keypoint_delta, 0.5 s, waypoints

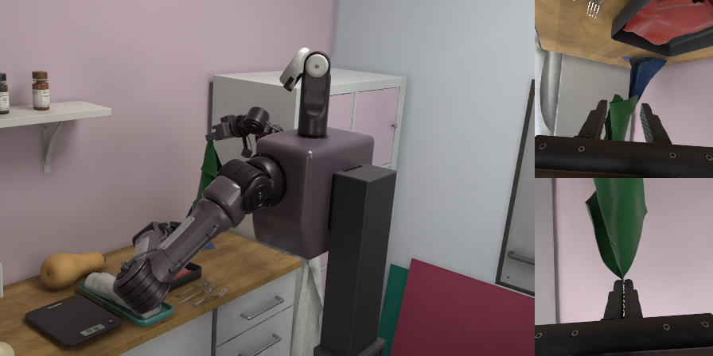R -160 404 1859, -70 40 59, -64 0 -77, 2. L -208 664 1630, 16 34 92, -99 0 17, 45. Base. Camera 1708, 2 27 96, 100 -6 0

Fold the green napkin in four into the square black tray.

R500500500503500503497500496 L500500500 B500500500
